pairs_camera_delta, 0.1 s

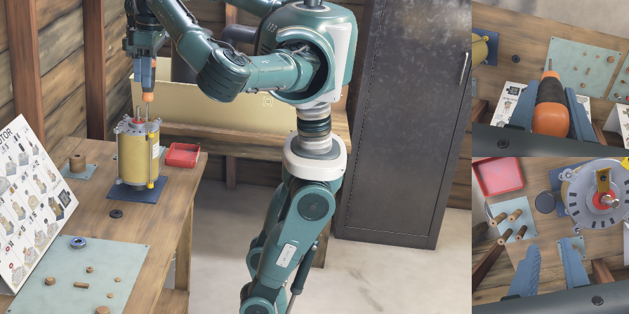R -288 -241 1817, -6 89 45, -11 44 -89, 25. L -200 -178 1401, -9 90 43, -12 42 -90, 29. Base. Camera 921, 7 -90 -43

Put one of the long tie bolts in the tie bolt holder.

R: position x=-27 y=+35 z=-19 rotation rx=-0.1 ry=-0.2 rz=+0.3 | L: rotation rx=+0.0 ry=-0.1 rz=+0.0 grip=-28 | base forward=+0 left=+0 turn_left=+0.0
